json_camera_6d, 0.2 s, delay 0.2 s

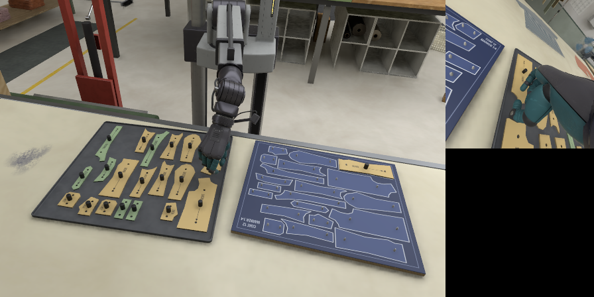R -14 65 947, -2 78 63, -41 56 -72, 8, tips 17 28 104, 18 67 106, 6 36 87, -8 32 78, -18 32 70. Base. Camera 685, 4 -78 -62
{"arm": {"position": [-0.014, 0.065, 0.947], "rotation": [0.911, 0.270, -0.311, -0.411, 0.565, -0.716], "gripper": 0.008, "thumb": [0.017, 0.028, 0.104], "index": [0.018, 0.067, 0.106], "middle": [0.006, 0.036, 0.087], "ring": [-0.008, 0.032, 0.078], "little": [-0.018, 0.032, 0.070]}, "base": [0.000, 0.000, 0.000]}

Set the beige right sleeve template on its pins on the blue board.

{"arm": {"position": [-0.103, 0.074, 0.941], "rotation": [0.803, 0.395, -0.447, -0.596, 0.485, -0.640], "gripper": 0.008, "thumb": [0.017, 0.028, 0.104], "index": [0.018, 0.067, 0.106], "middle": [0.006, 0.036, 0.086], "ring": [-0.009, 0.032, 0.077], "little": [-0.018, 0.033, 0.070]}, "base": [0.000, 0.000, 0.000]}
